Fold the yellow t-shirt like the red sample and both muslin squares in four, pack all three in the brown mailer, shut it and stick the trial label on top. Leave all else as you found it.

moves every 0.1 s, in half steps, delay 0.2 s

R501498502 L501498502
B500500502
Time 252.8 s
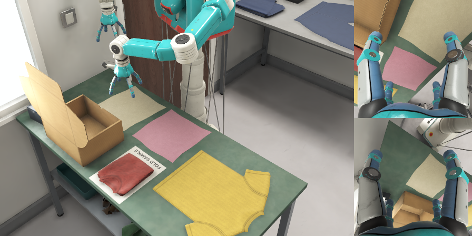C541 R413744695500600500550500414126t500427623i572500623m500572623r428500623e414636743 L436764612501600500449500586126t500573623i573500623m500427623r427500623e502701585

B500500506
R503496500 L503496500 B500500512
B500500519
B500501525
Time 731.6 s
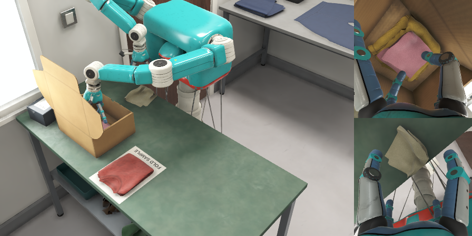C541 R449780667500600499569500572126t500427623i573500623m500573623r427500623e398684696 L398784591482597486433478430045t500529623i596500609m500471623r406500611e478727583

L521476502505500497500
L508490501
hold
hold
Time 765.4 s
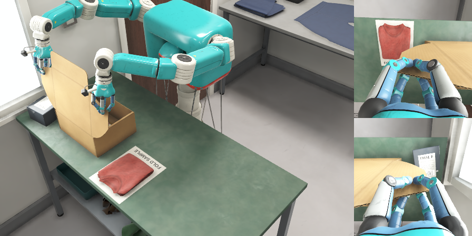C541 R346746621486598485499515599004t500489622i509500623m500507623r494500622e390703692 L421746548486598485401485496002t500508623i508500623m500492622r493500623e499710564

R515498511498522497500t500510494i478501485e495486518 L512500514504478502500
R515498511498524497500i478501485r522501484e494492516 L510500515504476502500
R517500510497526495500t500512493i475501483m500475482r524501482e495490518 L510500517504474502500
R519500509497526495500t500514492i473501480m500473479r527501479e495492518 L510500517503474505500
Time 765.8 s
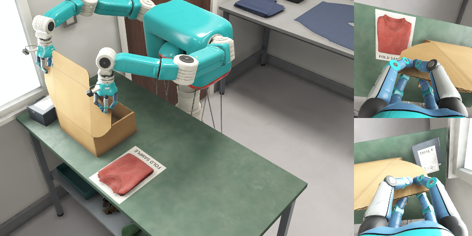C541 R349746623486598486515516598003t500490621i509500623m500506622r494500622e389700695 L423746551487598486403484481001t500507622i508500622m500493622r493500623e501711563

R520500511495528496500t500515490i470501477m500471476r529501476e494490519 L509500520503472505500
R521500509495530496500i470501477r529501476 L509500520503470505500
R523500508495530496500i471501477r529501476 L508500521503470505500
R523500505497530495500i471501477r529501476 L506500523503468505500
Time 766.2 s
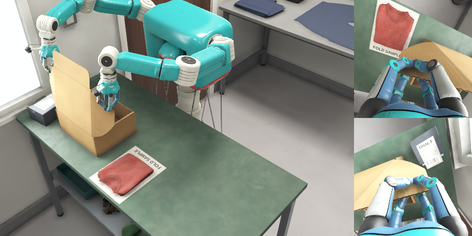C541 R352747625487598486535518592002t500491621i509500623m500506622r494500622e388698699 L425747555487598486410483461001t500507622i508500622m500493622r493500623e502711561

R523500505497532495500i471501477r529501476 L505502524505466504500
R525500504495534496500i471501477r529501476 L503502525506466505500
R527500503495534496500i471502477r529501476 L501502526505468507500
R526500502494534495500i470502476r529502475 L500502524505466507500
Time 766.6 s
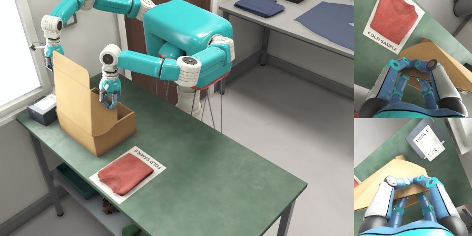C541 R357748627487598487556518581002t500491621i509500623m500506622r494500622e387696702 L427748559488598486422482440001t500507622i508500622m500493622r493500623e503711561

R524500500494534495500i470502476r529502475 L498500526503466505500
R526500499495534496500i471502477r529502475 L497500527503466505500
R527500496495534496500t500514491i471502477r529502475 L496500525505466507500
R525500494495532496500i470502477r529502475 L495500523505466507500
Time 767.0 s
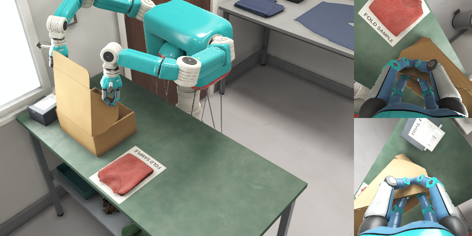C541 R362749627487598487576519563002t500491621i509500623m500506622r494500622e387694704 L427749564487598486440481422001t500507622i508500622m500493622r493500623e503711561

R523500494495532496500t500512492i473502479m500474479r527502478 L492500523503468505500
R523500494495532496500t500514491i471502477m500471476r529502475 L492500523503468505500
R524500493495530496500i471502477r529502475 L491500521505468507500
R521500492495530496500i471502477r529502475 L491500521505470507500
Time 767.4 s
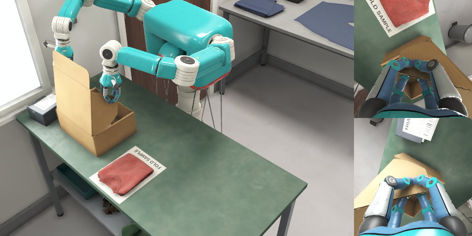C541 R367749626486598487589518541002t500491621i509500623m500506622r494500622e389692704 L425749569487598486463482409001t500507622i508500622m500493622r493500623e501711562

R521500492495530496500i471503477r529502475 L491500521503472505500
R520500491493528497500i471503477r529503475 L491500519502472506500
R517500490493526497500i471503477r529503475 L490500517502472506500e491492509
R517500490495524496500i471503477r529503475 L490500517502474506500
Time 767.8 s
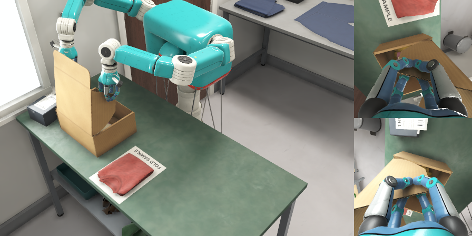C541 R372750624486598486597516519002t500491621i509500623m500506622r494500622e390691703 L423750574487598486485484402001t500507622i508500622m500493622r493500623e499711563

R516500491496524498500i471503477r529503475 L492500516502476506500t500480486i472501477m499527479r530501476
R516500491494522499500i471503477r529503475 L492500513502478506500
R514500492494520499500i471503477r529503475 L492500513502480503500
R513500494496518498500i471503477r529503475 L492500513502482503500
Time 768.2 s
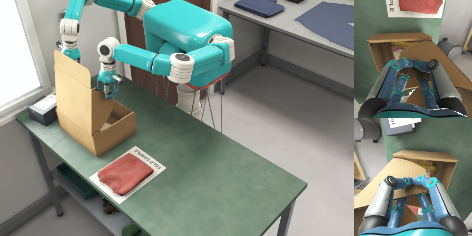C541 R375750622485598485599515500002t500491621i509500622m500506622r494500622e391689702 L421750577485598484505485401001t500507622i508500622m500493622r493500623e497710565

R511498495497514500500i471503477r529503475 L494500509501486504500
Ri471503477r529503475 L498498504
Rt500513492i471503477r529503475
Ri471503477r529503475
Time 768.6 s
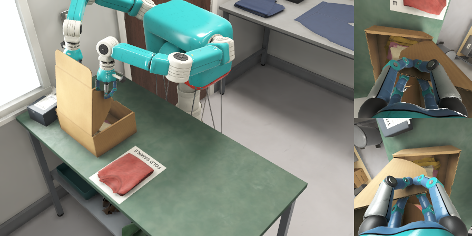C541 R377750620484597484598514487002t500491621i509500622m500506622r494500622e392688701 L419750579484597484517486402001t500507622i508500622m500493622r493500623e495710566

Ri471504477r529503475
R504500502498500501500i471504476r529503474 L502500503498500501500
R506504505495500503500i471504476r529503474 L506504508496500505500
R510508510492500506500i471504477r529503475 L511508512493500507500i471501477m499527479r530501476
R512512514490500510500i471504477m500471475r529503474e500484524 L513512515491500509500
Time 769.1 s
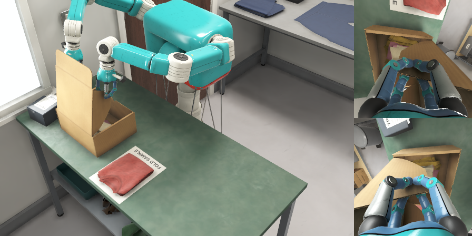C541 R377751620484597483598514487002t500491621i509500622m500506622r494500622e392688701 L419751579484597483517486403001t500508623i508500622m500493622r493500623e496710566

R513514515490500510500t500510494i474504481m500473479r527504478 L514514517490500510500i471501476m499527478r530501475
R516516516488500511500t500508496i476504484m500476482r524504481 L517516517488500511500i471501476m499527478r530501475
R516520516486500512500t500506497i478504486m500478484r523504483 L515520518489502512500i471501476m499527478r530501475
R517522517485500513500i478504485r523504483 L517522520488502514500i471501476m499527478r530501475
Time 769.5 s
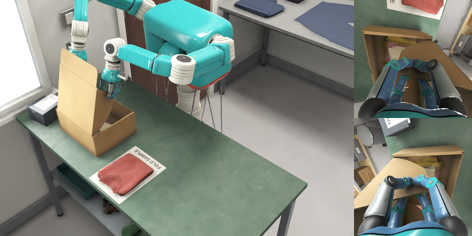C541 R380754623477594476597520486002t500490621i509500622m500506622r494500622e392685706 L422754582477594476519480404001t500507623i508500622m500493622r493500623e498711564

R517526517483498514500t500509494i475504482m500475481r526504479 L518524519485500513500i471501477m499527479r530501476
R518528519484498516500t500508495i477504484m500476482r525504481 L517526520483500514500i471501476m499527478r530501475
R515530518484498516500t500510494i474504481m500474480r527504478 L515528518482502515500i471501476m499527478r530501475
R515530518484498516500t500512493i472504478m500472476r529504474 L516530516482502515500i471501476m499527478r530501475
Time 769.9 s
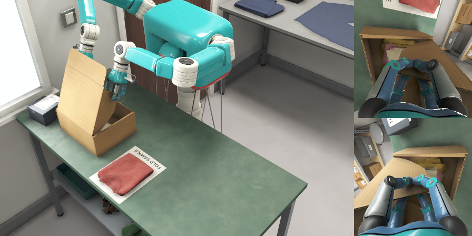C541 R383759627467588465594529484003t500490621i509500623m500506622r494500622e392683711 L426760585468588466521472406001t500508623i508500622m500493622r493500623e501713562

R514532517484498516500t500513492i471504477m500471475r530504473 L515530514483502514500i471501476m499527478r530501475
R514534517484498516500i471504477r530504474e481530501 L515532514483502514500i471501476m499527478r530501475
R512532514484498516500i471504477r530504474e471546504 L514530512483502514500i471501476m499527478r530501475
R511532512484498516500t500512493i471504477r530504474e467558501 L512530514483502514500i471501476m499527478r530501475
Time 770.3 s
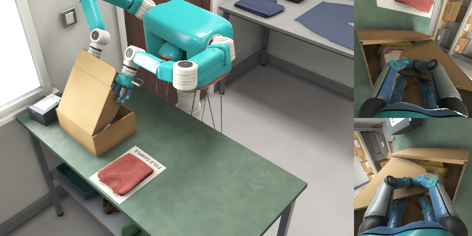C541 R386766630457579455590538481002t500490621i509500622m500506622r494500622e391684712 L429767588458579455523462411001t500508623i508500622m500493622r493500623e501716561

R510530510486500515500i471504477r530504474e468562500 L511528512485502513500i471501476m499527478r530501475
R507528510488500514500i471504477r530504474e471564501 L509526509486502512500i471501476m499527478r530501475
R506526508489498512500i471504477r530504474e476560500 L507524507487502509500i471501476m499527478r530501475
R505524507489498512500i471504477r530504474e482552495 L507522507487502509500i471501476m499527478r530501475
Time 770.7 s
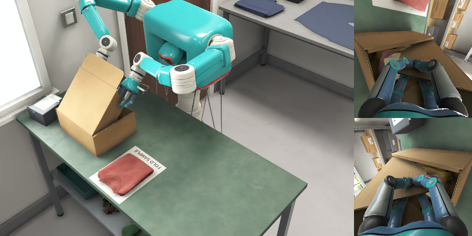C541 R388773632450568447586546477002t500490621i509500622m500506622r494500622e385695713 L431774590449568447527454415001t500508623i508500622m500493622r493500623e500720561

R503520505491500511500i471505477r530504473e485546496 L506518505489500508500i471501476m499527478r530501475
R503516505491500509500i471505477m500470475r530504473e487542499 L503516505492500506500i471502476m499527478r530502475
R501512504495500506500i471505477r530504473e490530502 L502508503495502503500i471502476m499527478r530502475
Rt500511493i471505477r530504473 L502502503i471502477m499527479r530502476
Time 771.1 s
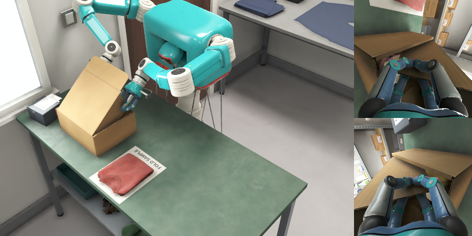C541 R389778633445559442582551474002t500490621i509500622m500506622r494500622e380706713 L432778591444559442529449419001t500508623i508500622m500493622r493500623e497724563

Ri471505477r530504473 Li471502476m499527478r530502475
R502498499i471505477r530504473 Li471502476m499527478r530502475
Ri471505477r530504473 Li471502476m499527478r530502475
Rt500511494i471505477r530504473 Li471502476m499527478r530502475
Ri471505477r530504473 Li471502476m499527478r530502475
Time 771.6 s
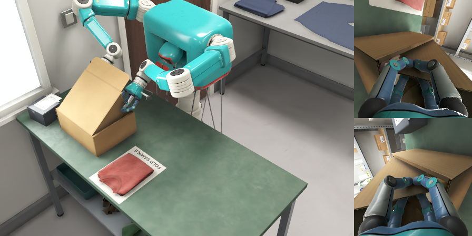C541 R389779634443557441581552473002t500490621i509500622m500506622r494500622e379710713 L432779591443558442529448420001t500507622i508500622m500493622r493500623e497726563

Ri471505477r530504473 Li471502476m499527478r530502475
Ri471505477r530505473 Li471502476m499527478r530502475
Rt500506497i484502490m500483489r517502488 Li471502476m499527478r530502476
Rt500500499i499500500m500499500r501500500e496510505 Li471502476m499527478r530502476
Rt500498500i501500500m500501500r499500500 Li471502476m499527478r530502476
Rt500497500i503500500m500503500r498500500 Li471502476m499527478r530502476
R498498501t500497500i503500499m500503499r497500499 Li471502476m499527478r530502476
Rt500492501i510500500m500512500r489500500 Li471502476m499527478r530502476
